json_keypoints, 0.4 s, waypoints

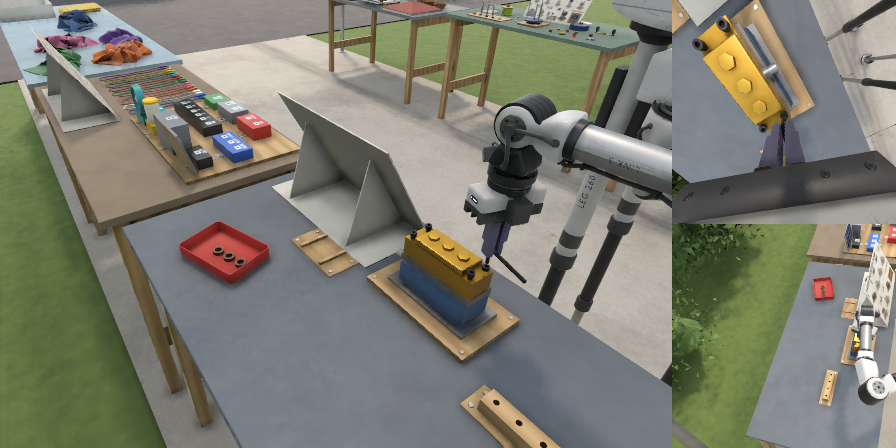R 560 -105 174, 0 0 -100, -95 31 0, 5. Base. Camera 1115 219 639, -48 -66 -58, -81 58 0
{"arm": {"points": [560.1, -104.8, 294.2, 572.0, -108.9, 174.2, 548.0, -101.0, 174.3]}, "base": [0.0, 0.0, 0.000]}

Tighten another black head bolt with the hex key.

{"arm": {"points": [568.2, -137.0, 309.3, 577.6, -135.4, 189.2, 558.0, -139.3, 189.3]}, "base": [0.2, 0.1, 0.000]}
